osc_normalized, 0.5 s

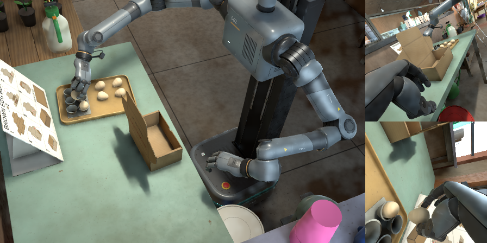R 740 -263 904, 61 3 -79, 11 98 13, 18, tips 16 23 123, 26 69 125, 6 45 64, -13 42 57. L 407 315 891, 6 -38 -92, -62 71 -33, 31, tips 17 -23 124, 26 -71 125, 6 -70 124, -15 -71 121. Base. Camera 962 914 2080, -35 -54 -76, -87 49 4

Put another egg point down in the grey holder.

[0.142, -0.044, -0.002, -0.007, -0.174, -0.009, 0.95, 0.009, 0.005, 0.005, 0.000, 0.000, 0.000, 0.000, 0.000, 0.000, -0.001, 0.009, -0.001, 0.000, 0.000, 0.000, 0.000, 0.000, 0.000, 0.36, 0.000, 0.000, 0.000, 0.000, 0.000, 0.000, 0.000, 0.000, 0.000, 0.000, 0.000, 0.000, 0.000, 0.000, 0.000]
